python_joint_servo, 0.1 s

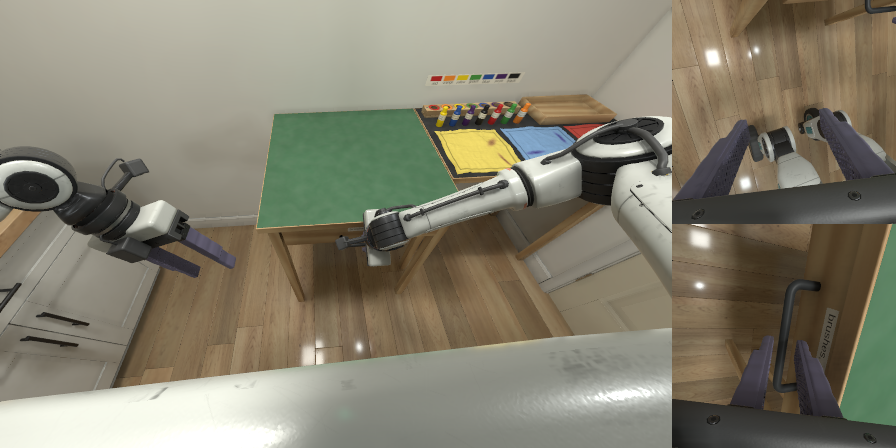R joints 83 29 -123 108 41 -60 13, 475 -131 745, 44 -1 -90, 90 -2 44, 25. L joints 73 73 -79 123 96 -73 46, 363 228 901, -1 -34 -94, -2 -94 34, 80. Torso joints 362. Base. Head -6 54. Camera 142 -7 1321, 58 -6 -81, -10 -100 0
right.servo_j([1.456, 0.502, -2.153, 1.877, 0.713, -1.050, 0.231])
right.gripper.move(0.025)
left.servo_j([1.275, 1.269, -1.387, 2.144, 1.681, -1.281, 0.807])
left.gripper.move(0.080)
torso.move(0.362)
base.move(0.000, 0.000, 0.000)
head.move(-0.098, 0.949)

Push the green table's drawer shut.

right.servo_j([1.472, 0.513, -2.147, 1.912, 0.724, -1.072, 0.233])
head.move(-0.101, 0.949)
